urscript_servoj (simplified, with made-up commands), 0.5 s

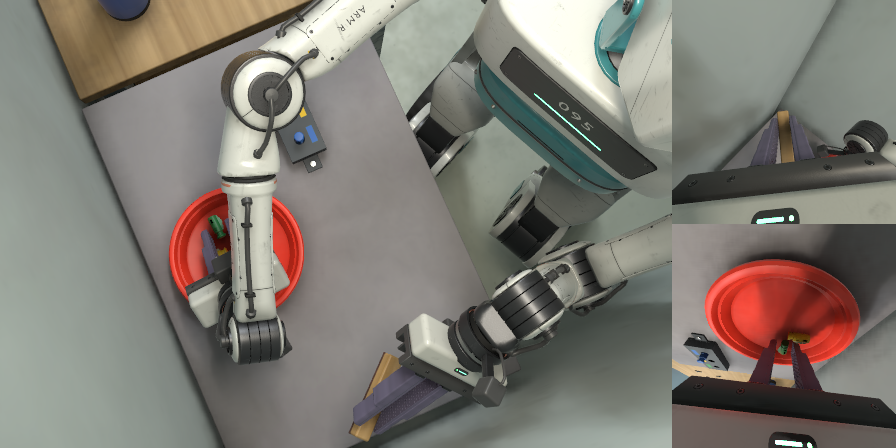R joints 92 11 -115 57 89 -105 -26, 523 -256 23, -22 -58 -79, 93 -36 0, 28. L joints 34 -13 -23 122 -14 -103 45, 558 65 209, 82 -11 -56, 21 -85 48, 21. Torso joints 298. Base. Camera 474 -67 1268, -6 -6 -100, -66 75 0
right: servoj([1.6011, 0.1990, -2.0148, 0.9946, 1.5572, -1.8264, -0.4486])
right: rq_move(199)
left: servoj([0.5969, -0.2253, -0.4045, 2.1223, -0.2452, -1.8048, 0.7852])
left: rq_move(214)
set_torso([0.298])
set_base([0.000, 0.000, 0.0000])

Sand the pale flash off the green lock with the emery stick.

right: servoj([1.6104, 0.2025, -2.0107, 1.0019, 1.5592, -1.8348, -0.4480])
right: rq_move(255)
left: rq_move(255)
set_base([0.000, 0.000, -0.0003])
